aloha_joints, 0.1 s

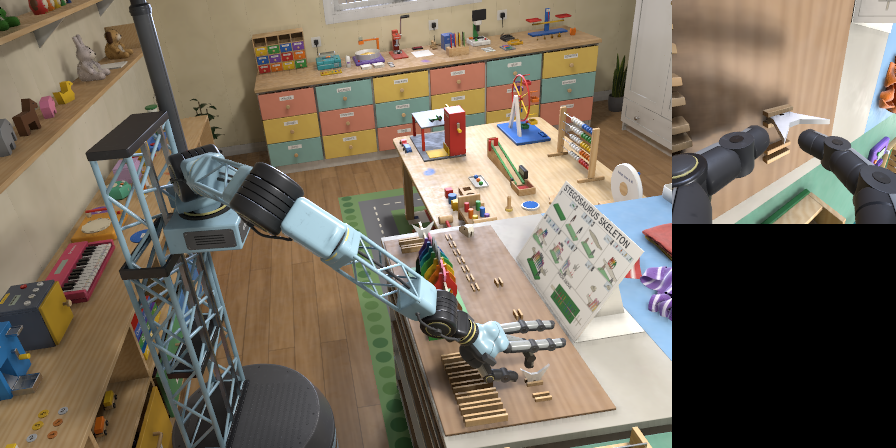R joints 57 75 39 86 -39 0 -23, 861 -353 67, 67 11 -73, 72 11 68, 25, tips 0 -25 176, 30 124 157, 0 23 178, -30 122 159. Torso joints 618. Camera 611 -1371 1071, -12 87 -48, 99 7 -12
[1.003, 1.305, 0.674, 1.508, -0.687, -0.006, -0.401, 0.17, 0.000, -0.025, 0.176, 0.030, 0.124, 0.157, 0.000, 0.023, 0.178, -0.030, 0.122, 0.159, 0.618]

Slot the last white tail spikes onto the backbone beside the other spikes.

[0.983, 1.334, 0.672, 1.469, -0.688, -0.002, -0.403, 0.16, 0.000, -0.025, 0.176, 0.030, 0.124, 0.158, 0.000, 0.023, 0.178, -0.030, 0.126, 0.157, 0.618]
